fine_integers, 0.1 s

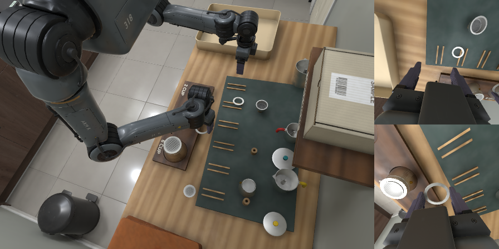R 225 -53 103, 0 -6 -100, 97 -24 1, 63. L 312 250 168, 0 0 -100, 0 -100 0, 76. Base. Camera 412 -432 970, -26 38 -89, 93 34 -13
22500,-5283,10294,24351,19053,-637,6294,31243,24990,16812,31385,-76,-35,7587,0,0,0

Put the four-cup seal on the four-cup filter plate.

17327,-1613,10596,24568,19222,-271,6006,31290,25032,16833,31391,-77,-22,7587,4,10,1
